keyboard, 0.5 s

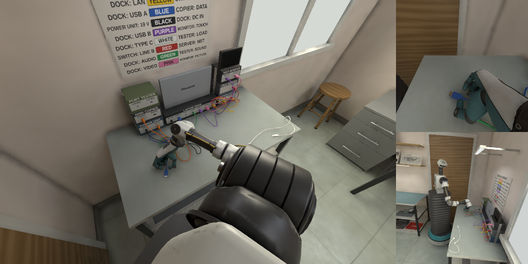R -147 680 354, 4 87 -50, -100 0 -8, 13, tips 18 27 107, 17 67 108, 7 43 75, -10 40 66, -21 39 60. Base. Head -56 48. Camera 1496, 1 75 66, 100 -1 0

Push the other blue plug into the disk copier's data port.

> f16 s5 x1
